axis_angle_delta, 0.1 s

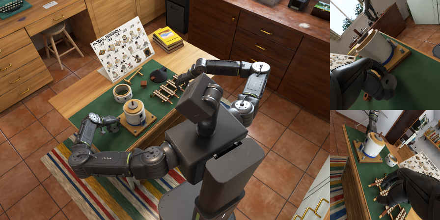R 501 -198 162, 0 0 -100, 65 76 0, 23, tips 12 21 105, 20 57 106, 5 58 106, -8 34 55, -18 33 49. L 527 251 62, 0 -4 -100, -26 96 -4, 38, tips 13 -12 104, 20 -62 105, 6 -63 105, -8 -34 51, -18 -34 46. Base. Camera -295 353 1226, 53 -29 -80, -51 -86 -3

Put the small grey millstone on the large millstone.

right position: 0.0 0.0 0.0; gripper: 2.3; thumb: 0.0 0.0 0.0; index: 0.0 0.0 0.0; little: 0.0 0.0 0.0
left position: 0.0 -2.4 6.2; rotation: -0.90 0.37 -0.24 4.2; gripper: 2.3; thumb: 0.1 -1.4 -0.2; index: 0.0 0.6 -0.1; middle: 0.0 0.7 -0.2; ring: 0.0 0.0 -0.2; little: 0.0 0.0 -0.1
base: 0.0 0.0 0.0
